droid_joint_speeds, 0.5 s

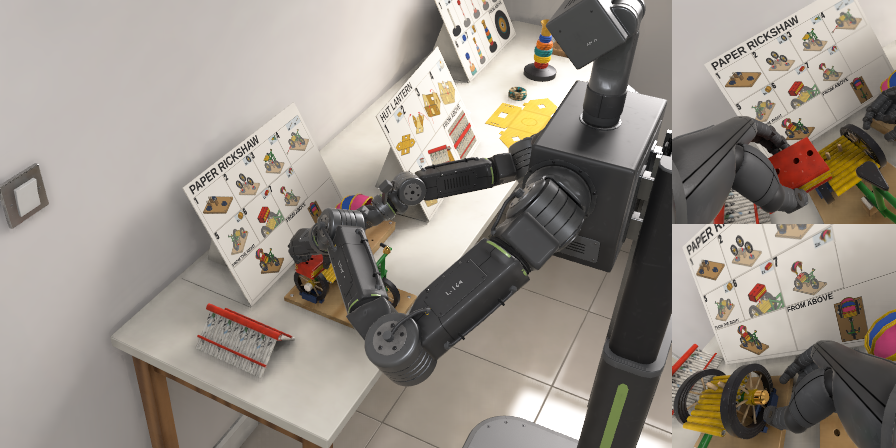R joints 29 26 -52 84 58 -27 63, 544 11 840, -6 89 -45, 97 -6 -24, 18, tips 13 18 104, 13 61 105, 5 37 62, -8 34 56, -18 33 49. L joints 35 50 -46 114 41 -62 52, 523 172 927, 2 -27 -96, -100 7 -4, 43, tips 12 -10 105, 20 -66 105, 6 -66 105, -9 -35 48, -18 -34 44. Torso joints 760. Base. Camera -133 1268 1984, 39 -70 -60, -88 -48 0

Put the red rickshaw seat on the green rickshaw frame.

[0.00, 0.00, 0.00, 0.01, -0.01, 0.00, 0.01, 0.78, 0.000, 0.000, 0.000, 0.000, 0.000, 0.000, 0.000, 0.000, 0.000, 0.000, 0.000, 0.000, 0.000, 0.000, 0.000, 0.05, -0.35, -0.13, -0.31, -0.15, 0.05, 0.11, 0.65, 0.000, 0.000, 0.000, 0.000, 0.000, 0.000, 0.000, 0.000, 0.000, 0.000, 0.000, 0.000, 0.000, 0.000, 0.000, -0.001, 0.000, 0.000, 0.000]
